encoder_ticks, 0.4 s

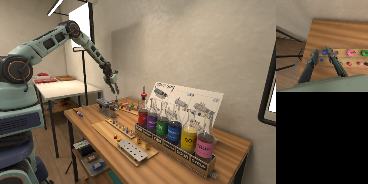R joints -29 52 -6 80 14 19 -11, 686 317 122, 45 23 -86, 43 -90 -1, 34. Torso joints 446. Base. Camera 63 -734 422, 63 74 -24, 77 -64 1
1714,2634,1981,2957,2207,2263,1929,34,446,0,0,2048

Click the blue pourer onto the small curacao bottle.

1723,2667,1992,2953,2208,2233,1922,34,446,0,0,2048
